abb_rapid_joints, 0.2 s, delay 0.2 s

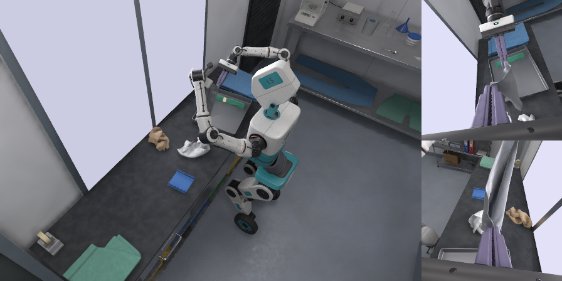R joints 139 34 -126 84 -7 63 111, 478 -31 364, -1 78 -63, 100 7 7, 2. L joints 135 41 -88 72 134 -88 -40, 477 128 505, 29 -63 -72, -95 -14 -26, 3. Torso joints 253. Base. Camera -290 1231 1639, 33 -53 -78, -81 -58 6
T_ROB_R: MoveAbsJ [138.8,34.1,-126.0,84.2,-7.1,63.2,111.0], vmax, fine, tool0;
T_ROB_R: g_MoveTo 1.9;
T_ROB_L: MoveAbsJ [135.5,40.8,-87.8,72.0,133.8,-88.0,-40.2], vmax, fine, tool0;
T_ROB_L: g_MoveTo 2.8;
Set_torso [252.8];
Set_base [0.0,0.0,0.0];

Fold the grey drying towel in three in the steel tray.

T_ROB_R: MoveAbsJ [140.5,33.6,-125.5,77.3,-13.8,70.1,112.7], vmax, fine, tool0;
T_ROB_R: g_MoveTo 1.2;
T_ROB_L: MoveAbsJ [136.7,37.9,-90.1,73.6,130.0,-86.2,-35.2], vmax, fine, tool0;
T_ROB_L: g_MoveTo 5.5;
